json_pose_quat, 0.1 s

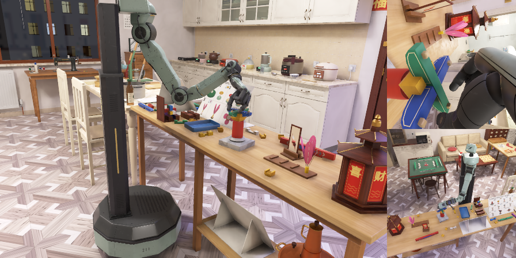R 453 -438 208, -58 -30 -76, 42 -91 3, 29, tips 19 22 149, 20 89 150, 8 52 89, -13 49 80. Base. Camera -231 -1714 556, 32 89 -31, 94 -33 2
{"arm": {"position": [0.453, -0.438, 0.208], "rotation": [0.089, 0.916, 0.199, -0.337], "gripper": 0.029, "thumb": [0.019, 0.022, 0.149], "index": [0.020, 0.089, 0.150], "middle": [0.008, 0.052, 0.089], "ring": [-0.013, 0.049, 0.080]}, "base": [0.000, 0.000, 0.000]}

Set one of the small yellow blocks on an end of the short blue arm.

{"arm": {"position": [0.481, -0.423, 0.228], "rotation": [0.095, 0.911, 0.225, -0.331], "thumb": [0.019, 0.022, 0.148], "index": [0.019, 0.090, 0.150], "middle": [0.007, 0.052, 0.089]}}
